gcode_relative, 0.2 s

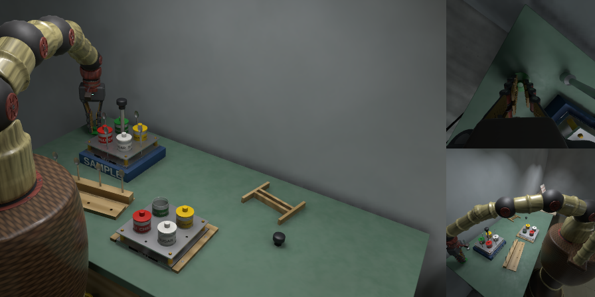R 655 531 32, 0 0 -100, 72 -69 0, 13. Base. Camera -297 -838 896, 69 52 -50, 64 -77 8

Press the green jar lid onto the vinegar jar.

G91 G1 X-2.5 Y-6.1 Z25.0 A0.0 B0.0 C0.0 S0.0
